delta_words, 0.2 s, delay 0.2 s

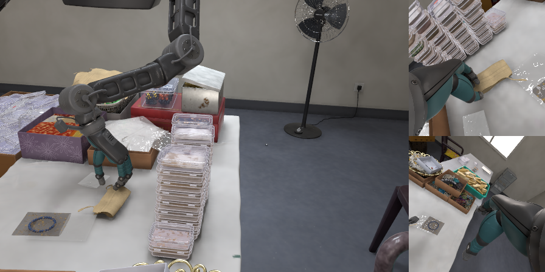R -468 199 765, 0 100 0, -8 0 -100, 96, tips 15 -12 123, 21 106 124, 4 106 125, -13 107 122. L -229 525 815, -20 98 2, -97 -20 15, 22, tips 17 -37 125, 21 -74 125, 4 -73 125, -12 -74 122. Camera 565, 2 43 90, 100 -4 0

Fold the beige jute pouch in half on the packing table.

L right 20 up 39 near 10 tipnear 2 cw 5 tipright 11 close 1t500500500i500500500m500500500
